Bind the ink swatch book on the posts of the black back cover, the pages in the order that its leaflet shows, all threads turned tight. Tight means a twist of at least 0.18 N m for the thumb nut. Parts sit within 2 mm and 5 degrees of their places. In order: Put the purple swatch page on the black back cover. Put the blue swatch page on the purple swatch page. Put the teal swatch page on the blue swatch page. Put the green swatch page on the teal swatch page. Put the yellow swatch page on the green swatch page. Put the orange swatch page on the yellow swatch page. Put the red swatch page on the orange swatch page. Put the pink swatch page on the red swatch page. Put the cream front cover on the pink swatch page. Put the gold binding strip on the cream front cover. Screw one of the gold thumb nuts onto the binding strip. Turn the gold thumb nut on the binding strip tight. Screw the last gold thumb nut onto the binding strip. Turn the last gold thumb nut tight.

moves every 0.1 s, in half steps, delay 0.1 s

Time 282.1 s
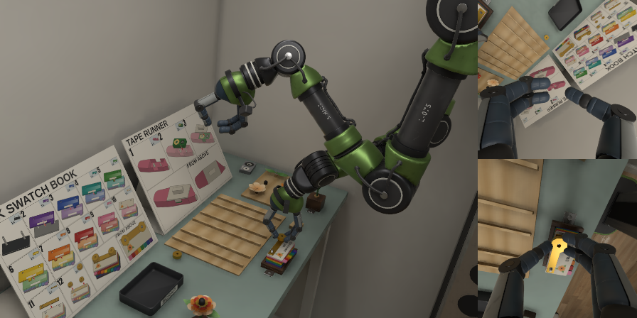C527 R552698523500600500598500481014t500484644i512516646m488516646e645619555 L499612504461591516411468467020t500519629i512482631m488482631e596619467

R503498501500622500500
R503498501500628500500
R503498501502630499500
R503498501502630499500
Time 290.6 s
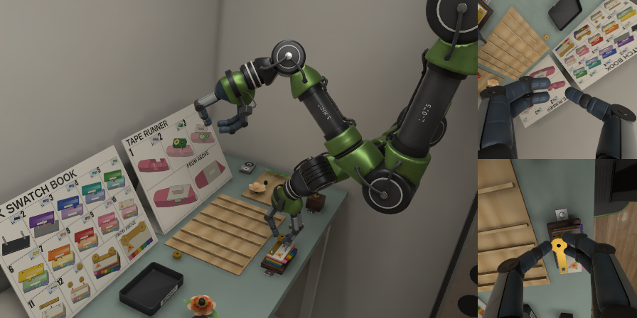C527 R552698523500600500581500442015t500484644i512515646m488516646e641618552 L499612504461591516411468467020t500519629i512482631m488482631e596619467

R503498501500598500500
R502500499502596499500
R502498499502596499500
R502498499502596499500
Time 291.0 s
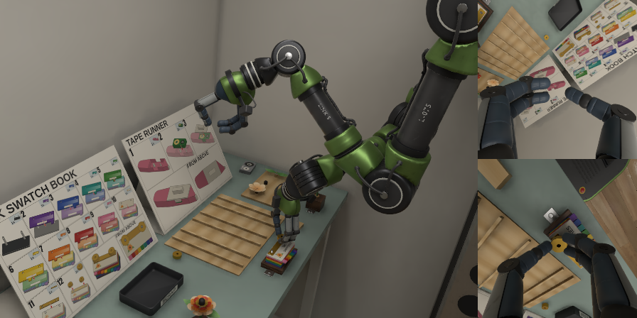C527 R553698524500600500538500407015t500484644i512515646m488516646e633616547 L499612504461591516411468467020t500519629i512482631m488482631e596619467

R504498500499596498500
R504498500499596498500
R504498500499596498500
R503498501500596500500
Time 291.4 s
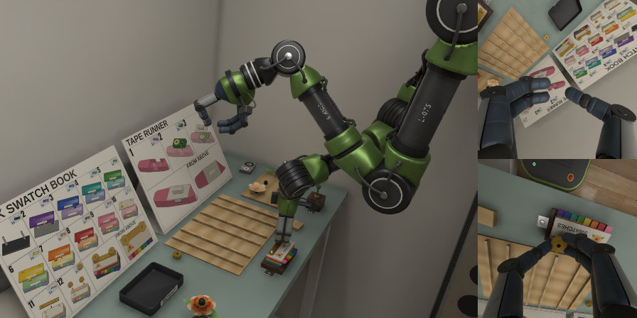C527 R553698523499600500483499401015t500484644i512515646m488516646e624612543 L499612504461591516411468467020t500519629i512482631m488482631e596619467

R502498499500596500500t500519492i500485494m500483493
R503498501499596498500t500516493i500487494m500485494
R503498501499594498500t500518492i500486494m500484493
R503498501499586498500t500519492m500483493
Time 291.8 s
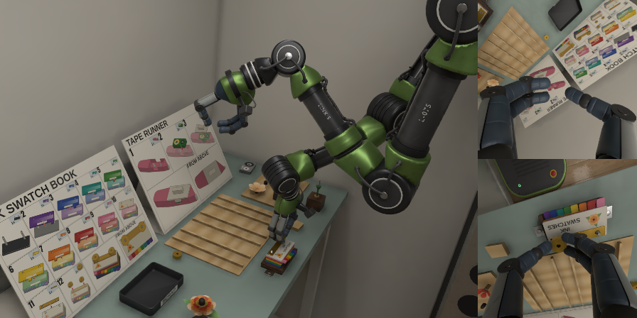C527 R553698523499600500434499425015t500483644i512515646m488516646e616609542 L499612504461591516411468467020t500519629i512482631m488482631e596619467

R503498501499574498500i500485494
R504498500499564498500t500516493i500487495m500485494
R504498500500556500500t500512496i500490497m500488496
R503498501500552500500t500515495i500489496m500486495
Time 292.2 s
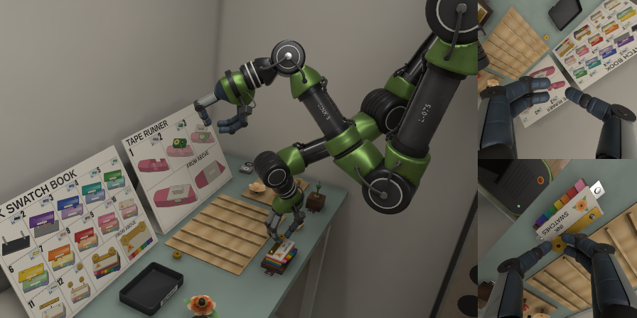C527 R553698523500600500409500459015t500484644i512515646m488516646e611607543 L499612504461591516411468467020t500519629i512482631m488482631e596619466

R502498499500550500500
R502498499500550500500t500516493i500488495m500485494
R502498499500550500500t500517493m500484494
R503498501498550501500
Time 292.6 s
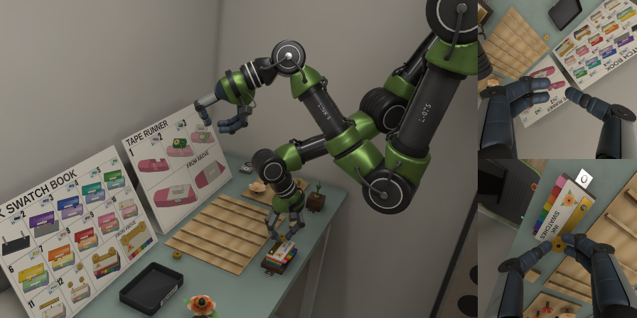C527 R553698523500600500401500487015t500484644i512514646m488516646e611607545 L499612504461591516411468467020t500519629i512482631m488482631e596619466

R503498501498550501500t500519491i500486494m500482493
R503498501498550501500
R503498501500550500500
R503498501499550498500t500518492
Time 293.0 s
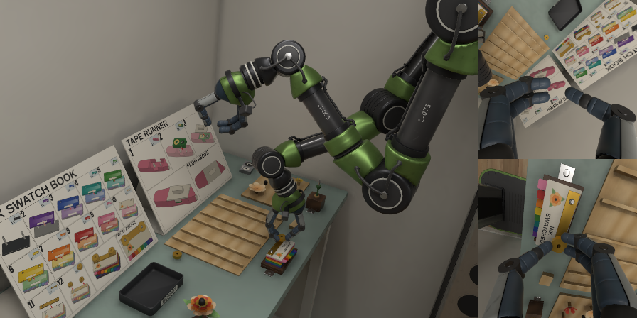C527 R553698523500600500401500516014t500484644i512514646m488516646e612608547 L499612504461591516411468467020t500519629i512482631m488482631e596619466

R502498499499550498500
R503498501498550501500
R503498501498550501500
R503498501500550500500
